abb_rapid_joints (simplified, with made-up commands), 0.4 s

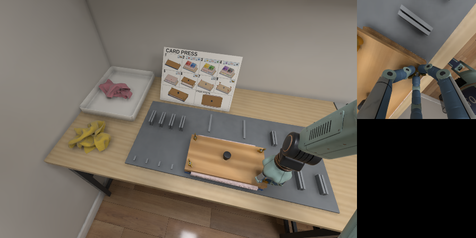R joints 8 22 134 3 18 167, 331 -51 81, 0 0 -100, -100 -4 0, 12, tips 0 -12 147, 12 5 147, -14 7 147. Torso joints 293. Base. Camera 44 227 738, 60 14 -79, 23 -97 0
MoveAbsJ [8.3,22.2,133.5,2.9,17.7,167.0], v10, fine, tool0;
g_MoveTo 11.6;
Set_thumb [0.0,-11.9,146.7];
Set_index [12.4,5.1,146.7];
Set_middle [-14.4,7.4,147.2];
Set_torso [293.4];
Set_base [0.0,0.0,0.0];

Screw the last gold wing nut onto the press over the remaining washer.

MoveAbsJ [7.9,19.2,134.2,2.5,20.0,164.6], v50, fine, tool0;
g_MoveTo 31.6;
Set_thumb [0.0,-25.7,146.1];
Set_index [22.8,13.0,145.9];
Set_middle [-24.7,14.0,146.4];
